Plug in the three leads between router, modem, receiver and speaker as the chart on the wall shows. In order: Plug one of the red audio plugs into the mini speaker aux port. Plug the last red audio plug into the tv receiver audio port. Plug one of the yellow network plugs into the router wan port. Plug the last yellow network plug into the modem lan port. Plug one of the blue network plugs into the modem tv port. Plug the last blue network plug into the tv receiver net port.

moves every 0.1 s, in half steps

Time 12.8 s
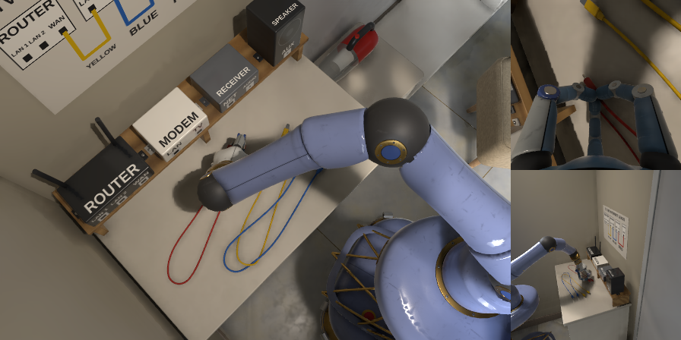C573 R489740329512583554482556419002t500493629i509504631m491503631e546639304

R501496501497498500500i490496493
R511482503486484496500m510496493
R525468504475470493500
R539464508463454495500e588454553
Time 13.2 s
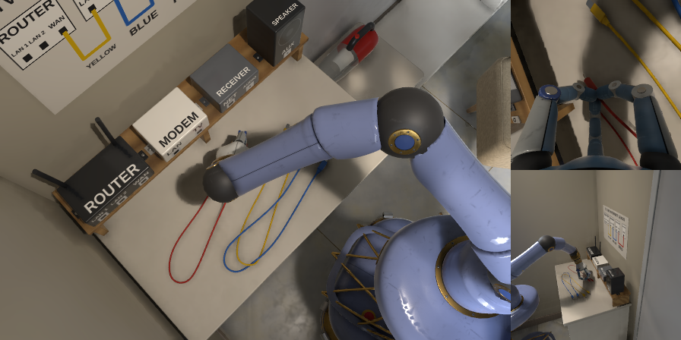C573 R491736330509587548492548413002t500493630i509504632m491504632e552635308

R549472510459444499500e610458566
R560482513461438510500e628462566
R565490519470436521500e643466558
R572492535485440532500
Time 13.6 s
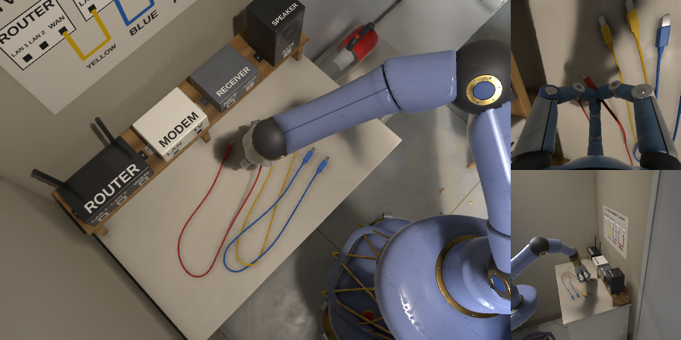C573 R502733332488596524530527409002t500493629i509504632m491504632e577626320

R572490551502448538500
R567484563519460539500e611460492
R563482570529470533500e593476493
R556482578535478525500t500504498i489495492m511495492e601512517
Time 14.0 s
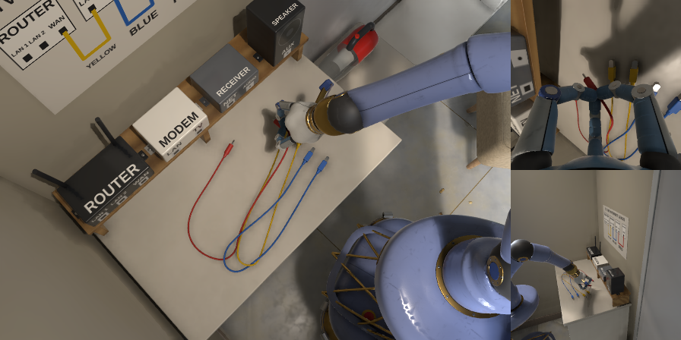C573 R515729345457586526548546425002t500493630i509504632m491504632e601619321

R553480589540486521500e618550539
R545476599544492517500e612566542
R538474600545496514500
R527480588538500509500
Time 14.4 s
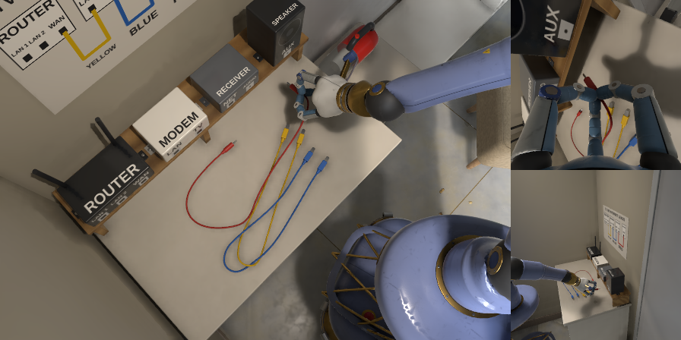C573 R523725362446572543547568444001t500493630i509504632m491504632e622630328

R520488568528502504500
R510494539518502502500
R503498516
hold
